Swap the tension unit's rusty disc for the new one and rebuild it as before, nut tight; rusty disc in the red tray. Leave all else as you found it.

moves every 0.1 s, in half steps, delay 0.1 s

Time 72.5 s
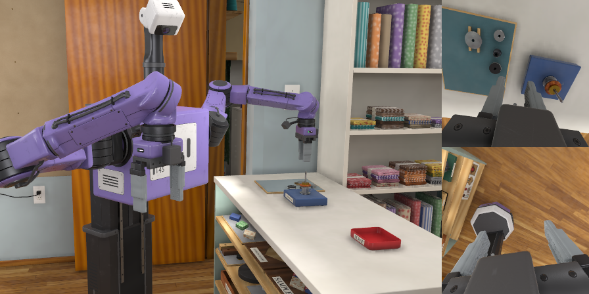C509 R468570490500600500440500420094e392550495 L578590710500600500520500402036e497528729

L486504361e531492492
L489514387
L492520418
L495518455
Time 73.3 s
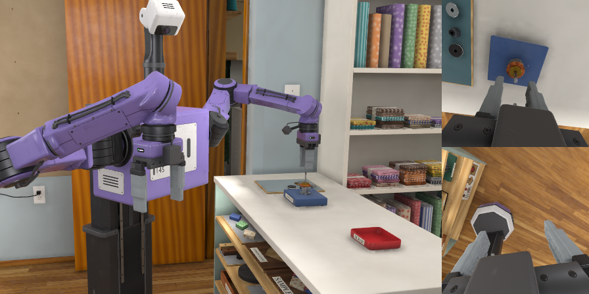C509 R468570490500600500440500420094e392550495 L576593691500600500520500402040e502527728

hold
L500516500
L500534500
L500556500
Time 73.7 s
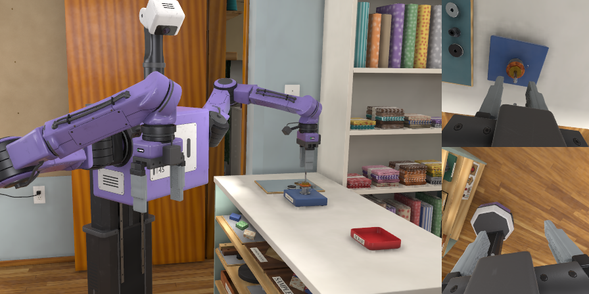C509 R468570490500600500440500420094e392550495 L576595691500600500520500402040e502527728

L500570500
L500570500
L499562499
L500542500
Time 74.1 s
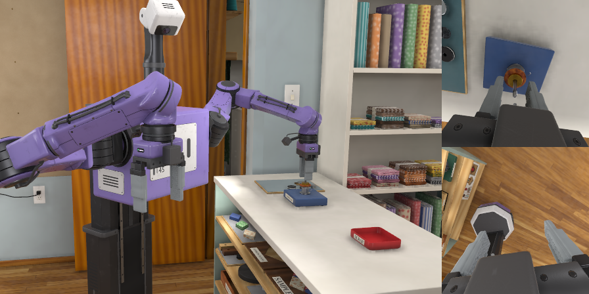C509 R468570490500600500440500420094e392550495 L576606691500600500520500402040e504530729

hold
hold
L500502500500500500480
hold
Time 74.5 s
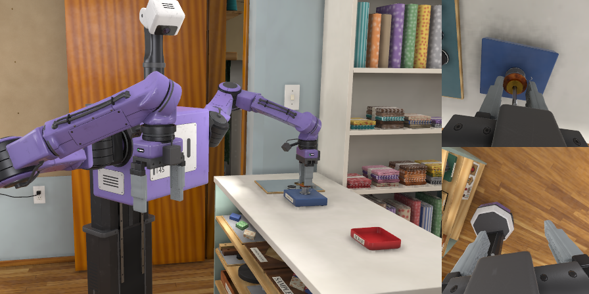C509 R468570490500600500440500420094e392550495 L576608691500600500520500402026e505531729

hold
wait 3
L500482500500500500490
L500464500
L500440500
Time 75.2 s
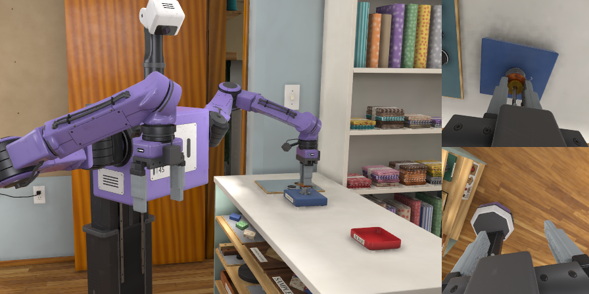C509 R468570490500600500440500420094e392550495 L576608691500600500520500402026e504530729

L499424501
L491416514
L483420531
L466446568
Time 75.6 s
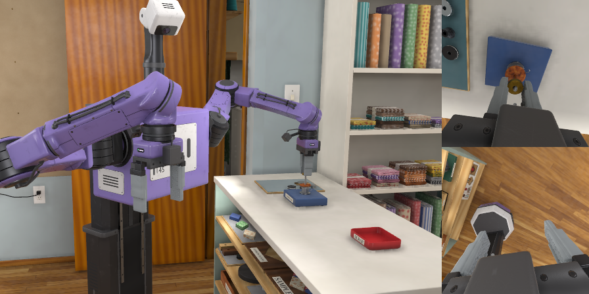C509 R468570490500600500440500420094e392550495 L576596692500600500520500402026e501527728

L450476600
L439504623
L436522631
L436540628
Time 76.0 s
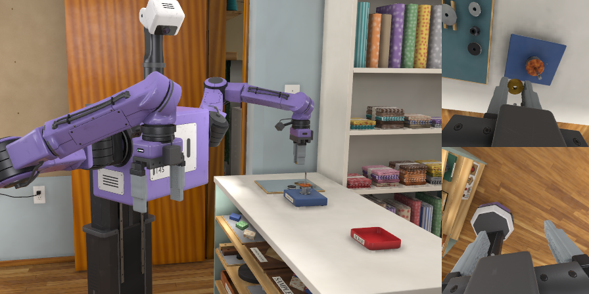C509 R468570490500600500440500420094e392550495 L568593710500600500520500402026e487527729

L440560619e428542507
L452590596
L466614568
L481624538
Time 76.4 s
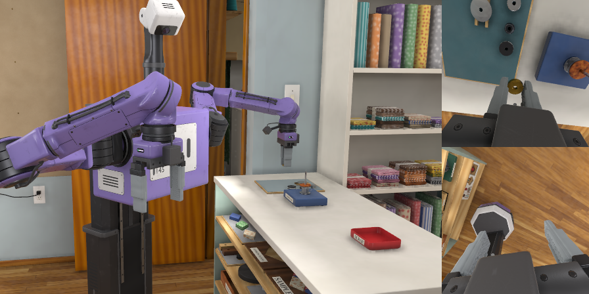C509 R468570490500600500440500420094e392550495 L560604726500600499520499402026e477534731

L491618517
L497594506
L499566499e508532509
L499538499e504518504
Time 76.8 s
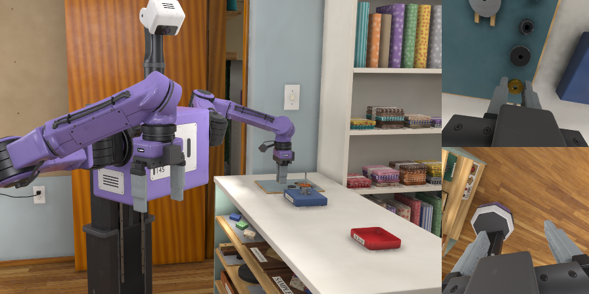C509 R468570490500600500440500420094e392550495 L559621728500600500520500402026e479540732

Le500512503
L500506500
hold
hold
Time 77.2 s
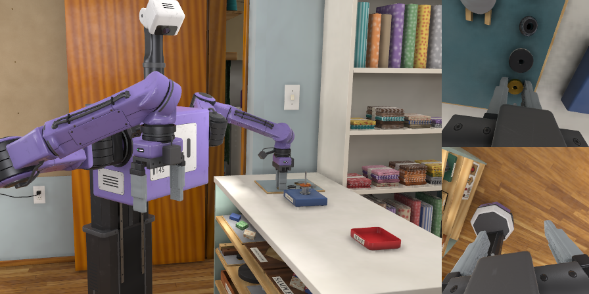C509 R468570490500600500440500420094e392550495 L559623728500600500520500402026e479541733

hold
L500500500500500500513
hold
hold
hold
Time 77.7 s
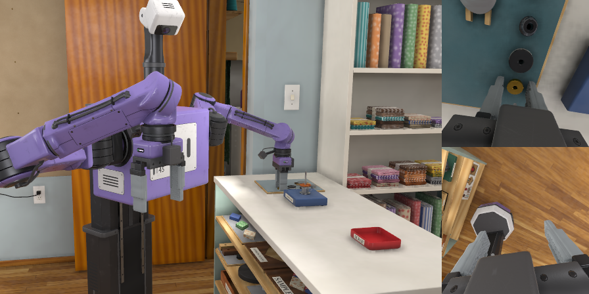C509 R468570490500600500440500420094e392550495 L559623728500600500520500402039e479541733

L500490500
L500474500
L501446499
L501414496
L506386489500500500503
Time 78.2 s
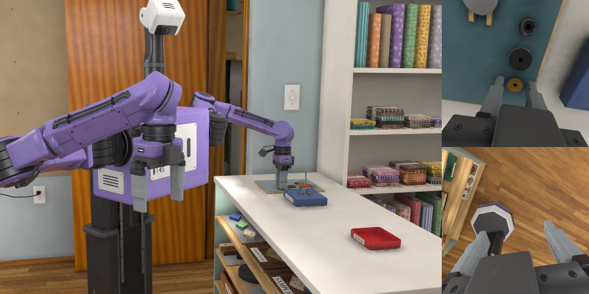C509 R468570490500600500440500420094e392550495 L559618728500600500520500402039e478538732

L513368473e494452486
L524372451500500500503
L537388424
L548418398500500500505
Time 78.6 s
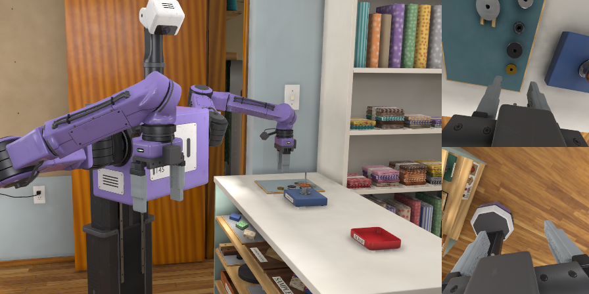C509 R468570490500600500440500420094e392550495 L561599724500600500520500402045e479531730

L560450379
L564478369499500501504
L563496370
L554508387
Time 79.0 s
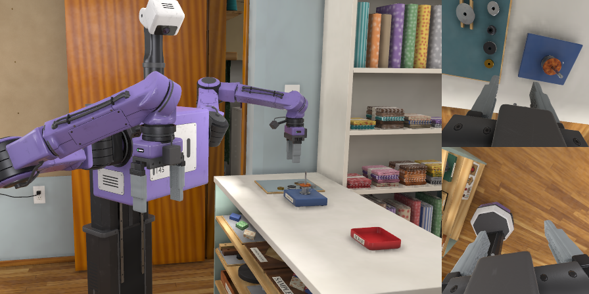C509 R468570490500600500440500420094e392550495 L570590706500600501520501402054e492525728

L541518414
L527520445
hold
hold
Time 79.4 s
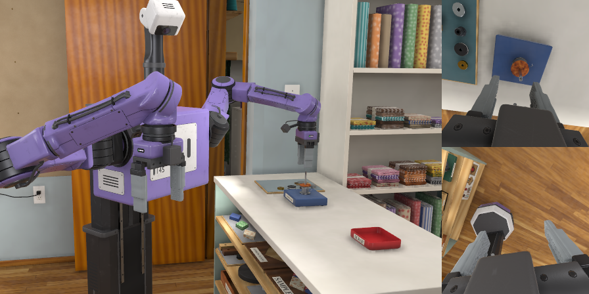C509 R468570490500600500440500420094e392550495 L576593692499600500520501402054e502526728

hold
hold
L500512500
L500524500
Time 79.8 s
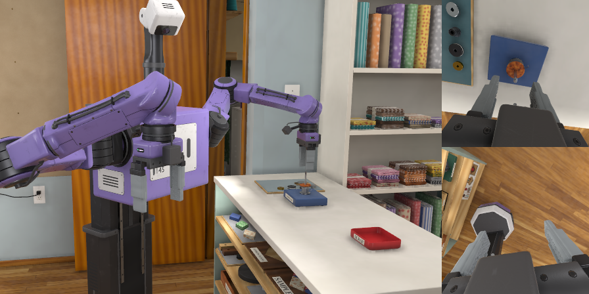C509 R468570490500600500440500420094e392550495 L576593691500600500520500402054e502526728

L500542500
L500554500
L500564500
L499566499
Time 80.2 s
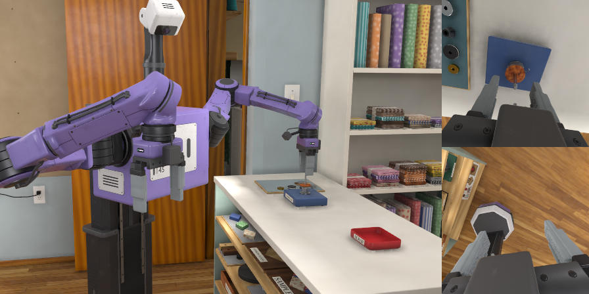C509 R468570490500600500440500420094e392550495 L576601691500600500520500402054e503528728

L499558499
L499546499
L500530500
hold
